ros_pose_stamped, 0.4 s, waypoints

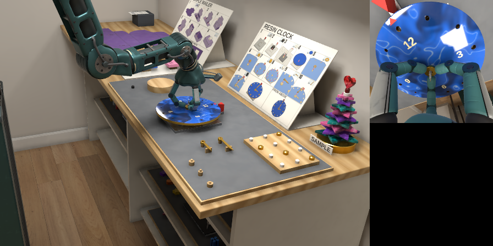R 491 133 892, -1 1 -100, -83 -55 0, 20, tips 0 -20 136, 15 9 136, -15 9 136. Base. Camera 10 -1034 1467, 33 83 -45, 93 -36 4
pose: {position: {x: 0.4910, y: 0.1326, z: 0.8923}, orientation: {x: -0.881, y: 0.474, z: 0.008, w: 0.002}}
gripper: {position: 0.0195}
thumb: {thumb_x: 0.0000, thumb_y: -0.0198, thumb_z: 0.1360}
index: {index_x: 0.0148, index_y: 0.0085, index_z: 0.1360}
middle: {middle_x: -0.0150, middle_y: 0.0087, middle_z: 0.1361}
base: {forward: 0.0000, left: 0.0000, turn_left: 0.000}

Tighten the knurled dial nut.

pose: {position: {x: 0.4907, y: 0.1332, z: 0.8923}, orientation: {x: -0.873, y: 0.487, z: 0.001, w: 0.001}}
gripper: {position: 0.0231}
thumb: {thumb_x: 0.0000, thumb_y: -0.0222, thumb_z: 0.1361}
index: {index_x: 0.0170, index_y: 0.0097, index_z: 0.1362}
middle: {middle_x: -0.0170, middle_y: 0.0096, middle_z: 0.1363}
